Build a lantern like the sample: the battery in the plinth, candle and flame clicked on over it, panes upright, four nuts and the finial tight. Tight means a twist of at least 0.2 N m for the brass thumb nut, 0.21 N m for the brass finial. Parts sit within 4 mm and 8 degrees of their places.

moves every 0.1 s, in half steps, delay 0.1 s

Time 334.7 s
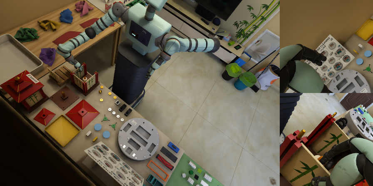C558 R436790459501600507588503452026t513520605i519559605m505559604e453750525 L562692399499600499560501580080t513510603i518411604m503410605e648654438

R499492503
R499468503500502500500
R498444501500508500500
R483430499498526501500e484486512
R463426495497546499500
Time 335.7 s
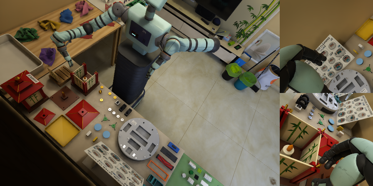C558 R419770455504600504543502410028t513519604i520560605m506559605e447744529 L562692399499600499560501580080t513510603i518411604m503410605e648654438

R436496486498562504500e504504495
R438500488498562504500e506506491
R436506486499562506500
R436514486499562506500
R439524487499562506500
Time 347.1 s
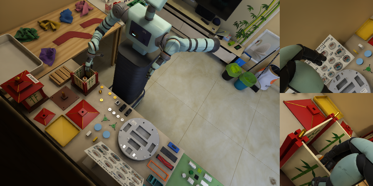C558 R459791463508600502454506411025t513521604i518559605m505558604e469767553 L562692399499600499560501580080t513510603i518411604m503410605e648654438

R501492502t500499500
R501472502m500501500
R501450502
R501430502
R499416503i501500500
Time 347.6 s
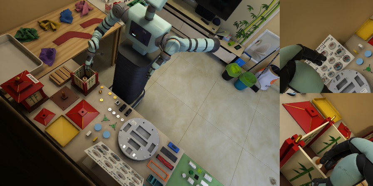C558 R459783463508600502454506411028t513519604i519559605m505560605e466765551 L562692399499600499560501580080t513510603i518411604m503410605e648654438

R501416502
R501426502
R501454502
hold
R499496503
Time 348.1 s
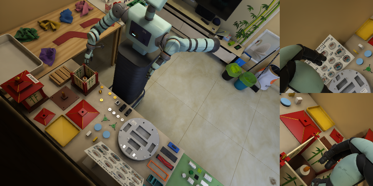C558 R459766463508600502454506411028t513519604i520559605m505560605e460761545 L562692399499600499560501580080t513510603i518411604m503410605e648654438

hold
B501499500
B507494500
B519486500
B531478499
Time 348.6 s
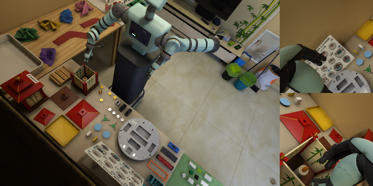C558 R457765462508600502454505411028t513519604i520559605m505560605e455761544 L560692399498600499560502580080t513510603i518411604m503410605e643654436

B538473499
B540471499
B536474499
B526482500
B512492500
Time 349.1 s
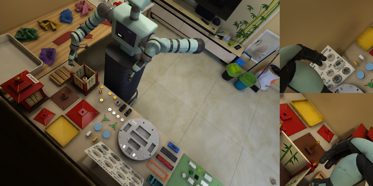C558 R429768454510599502454507412028t513519604i520559605m505560605e433761537 L531692390501600499560500580080t513510603i518411604m503410605e621654429

hold
hold
hold
hold
hold
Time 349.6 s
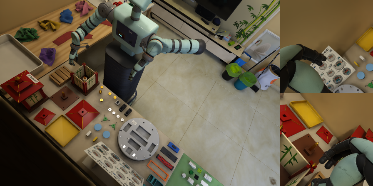C558 R433766455508600502454506412028t513519604i520559605m505560605e433761537 L536692391499600499561502580080t513510603i518411604m503410605e620654429

hold
hold
hold
hold
R489504483497502495500t500498500i500502500m500502500
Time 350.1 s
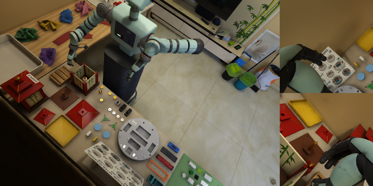C558 R431766455508600502454506412028t513519604i520559605m505560605e432761537 L534692391499600499561501580080t513510603i518411604m503410605e620654429

R471516462494504490500t500497500i500503500m500503500
R458522446489504483500
R450526437483506477500
R445532428478510474500
R443538422473512470500
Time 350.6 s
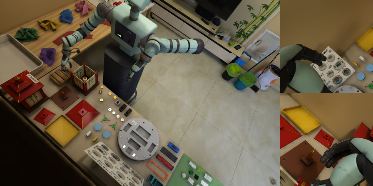C558 R420773439527596490450505414033t512516604i520562605m505563605e434761529 L534692390500600499561501580080t513510603i518411604m503410605e620654429

R445550426472514468500
R447560432472514468500
R453566442472512471500e522502453
R465570456475510476500
R477568472481510481500
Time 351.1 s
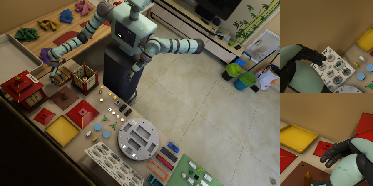C558 R408790420552578466443502418034t512516604i520562605m505563605e438761516 L534692391499600499561501580080t513510603i518411604m503410605e620654429

R486558485485508488500
R492548495490506492500
R497536499492504495500
R500518500496504498500
hold
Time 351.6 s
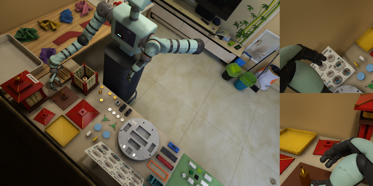C558 R406802417556571457439500421034t512516604i520562605m505563605e440760512 L534692391499600499561501580080t513510603i518411604m503410605e620654429

hold
hold
R509518492500498500500
R520538483
R526538481
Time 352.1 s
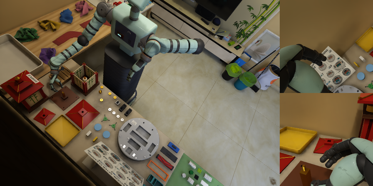C558 R408807415557571457440500420034t512516604i520562605m505563605e441759508 L534692391499600499561501580080t513510603i518411604m503410605e620654429

R526530481
R523524483
R517516489
R510508496
hold
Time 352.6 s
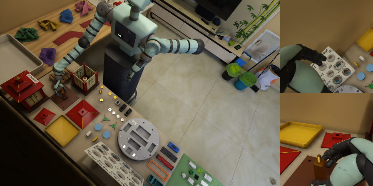C558 R414813411556571457440500420034t512516604i520562605m505563605e443758504 L534692390499600499561501580080t513510603i518411604m503410605e620654429

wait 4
R499496503
hold
hold
Rt501508500i497494500m498494500
Rt501515500i498493501m498491501
Rt502515500i499492501m498491501
Rt501512500i500492501m500490500
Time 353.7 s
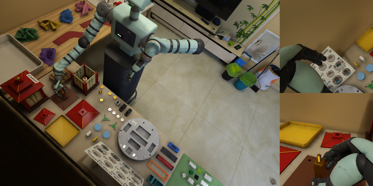C558 R413813411556571457439500420019t513526605i518557606m504556606e443758503 L534692391499600499561501580080t513510603i518411604m503410605e620654429

Rt501512498i499490499m500489498
Rt501516496i499490498m501489497
Rt501520493i499486496m501487496
Rt501521492m501488495
Rt500522492
Rt499522492
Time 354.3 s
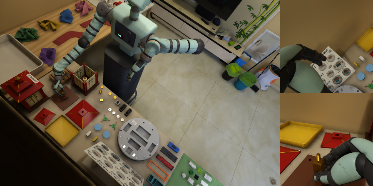C558 R413813411556571457439500420008t514529606i519550607m504550607e443758503 L534692391499600499561501580080t513510603i518411604m503410605e620654429

Rt499523491
Rt498524491
R501492502
R501470502
R499440503
R500414504e484510539
R502392503498498501500e473500536
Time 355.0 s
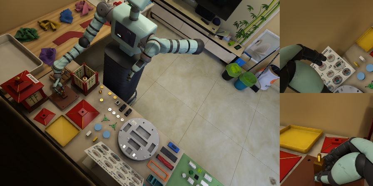C558 R413802411556571457439500421008t512529606i518550607m504550607e442761509 L534692390499600499561501580080t513510603i518411604m503410605e620654429

R502380503
R504374507499498498500
R513374513
R525378524499496498500
R541392545
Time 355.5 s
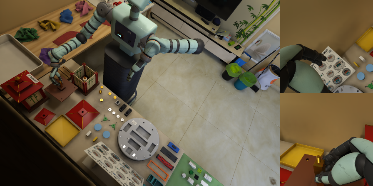C558 R416769414556571458440499420008t510529606i518550607m504551607e435758516 L534692390500600499561501580080t513510603i518411604m503410605e620654429

R557412563499496498500
R572442580e505520561
R580468589e519528571
R581486590501496497500e524528575
R577498584e530524573
